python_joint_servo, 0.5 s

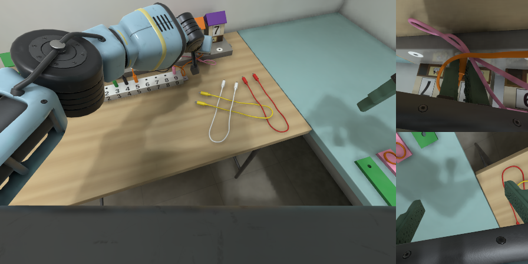R joints 115 78 -62 120 96 -104 38, 426 -391 186, 8 1 -100, -7 100 1, 110. L joints 121 -5 -113 37 73 -36 49, 801 -3 46, 70 -15 -69, 21 98 0, 10. Torso joints 300. Base. Head 0 60. Camera 211 0 444, 50 0 -87, 0 -100 0
right.servo_j([2.008, 1.353, -1.077, 2.095, 1.673, -1.821, 0.671])
right.gripper.move(0.110)
left.servo_j([2.113, -0.082, -1.981, 0.645, 1.281, -0.637, 0.848])
left.gripper.move(0.010)
torso.move(0.300)
base.move(0.000, 0.000, 0.000)
head.move(0.001, 1.052)

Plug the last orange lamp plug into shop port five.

right.servo_j([2.008, 1.348, -1.077, 2.088, 1.671, -1.823, 0.668])
left.servo_j([2.087, -0.096, -1.967, 0.605, 1.296, -0.637, 0.808])
left.gripper.move(0.000)
head.move(-0.002, 1.051)
